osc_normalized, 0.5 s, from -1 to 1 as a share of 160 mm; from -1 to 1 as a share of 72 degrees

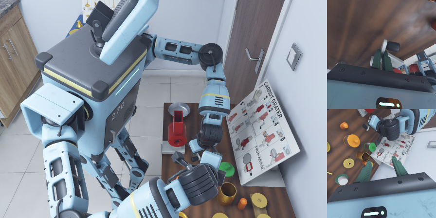R 505 -156 1156, 7 74 -66, 0 67 75, 57. L 403 66 882, -26 17 -95, -68 -73 5, 7. Base. Camera 528 -587 1798, -29 65 -70, 91 41 0

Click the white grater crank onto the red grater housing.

[-0.162, 0.559, 0.289, 0.000, 0.000, 0.000, -0.03, 0.232, -0.059, 0.499, -0.141, 0.006, 0.231, 1.00, 0.000, 0.000, 0.000]
